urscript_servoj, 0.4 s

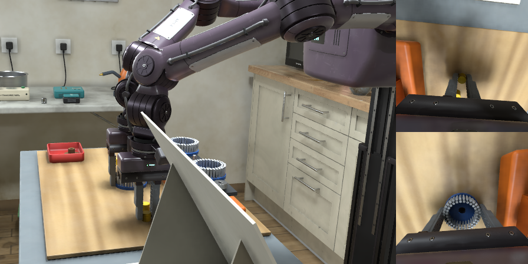R joints 89 4 -124 55 -60 18 57, 587 -67 24, 0 0 -100, -100 1 0, 75. L joints 90 12 -123 56 -61 17 48, 599 135 28, 0 0 -100, 100 -1 0, 17. Torso joints 787. Base. Camera 828 1040 435, -33 -91 -25, -94 33 5
servoj([1.5617, 0.0615, -2.1703, 0.9580, -1.0466, 0.3192, 1.0000]) # right
rq_move(82) # right
servoj([1.5633, 0.2115, -2.1397, 0.9857, -1.0690, 0.2935, 0.8447]) # left
rq_move(215) # left
set_torso([0.787])
set_base([0.000, 0.000, 0.0000])

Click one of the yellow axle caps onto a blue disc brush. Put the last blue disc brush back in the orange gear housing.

servoj([1.6437, 0.1021, -2.1226, 1.0515, -1.1115, 0.3205, 1.0184]) # right
rq_move(105) # right
servoj([1.5638, 0.2128, -2.1392, 0.9884, -1.0690, 0.2920, 0.8457]) # left
rq_move(255) # left
set_base([0.000, 0.000, -0.0002])
